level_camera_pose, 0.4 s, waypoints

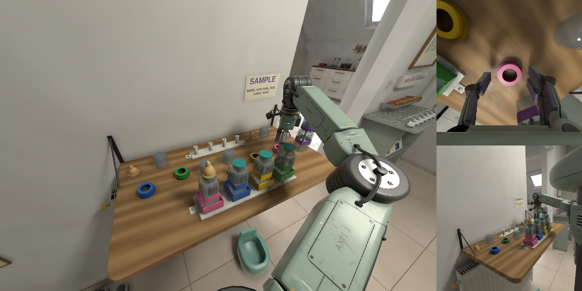R 280 367 543, 0 100 0, 34 0 94, 71. Base. Camera 407, 0 57 82, 100 0 0
R570592386500600500534500594071 B500500500

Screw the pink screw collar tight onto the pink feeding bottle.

R570596386500600500534500594070
